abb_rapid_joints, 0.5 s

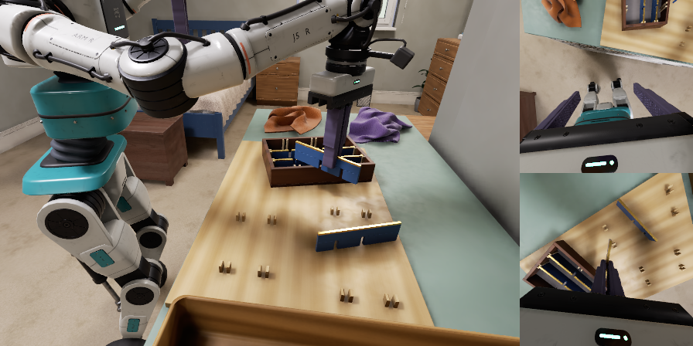R joints 76 42 -54 63 68 -108 70, 570 -383 111, 0 0 -100, -83 -56 0, 4. L joints 118 5 -81 98 -60 97 -83, 301 -50 271, 0 0 -100, 0 -100 0, 128. Torso joints 381. Base. Camera 341 -848 373, 16 85 -50, 98 -18 0
T_ROB_R: MoveAbsJ [75.8,42.0,-54.4,63.0,67.9,-107.8,70.4], vmax, fine, tool0;
T_ROB_R: g_MoveTo 4.3;
T_ROB_L: MoveAbsJ [118.3,4.7,-80.7,97.9,-60.2,96.6,-82.6], vmax, fine, tool0;
T_ROB_L: g_MoveTo 128.0;
Set_torso [380.7];
Set_base [0.0,0.0,0.0];

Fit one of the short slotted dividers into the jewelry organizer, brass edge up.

T_ROB_R: MoveAbsJ [75.7,31.8,-53.1,59.9,64.0,-108.0,98.2], vmax, fine, tool0;
T_ROB_R: g_MoveTo 0.3;
Set_base [0.1,-0.1,0.0];
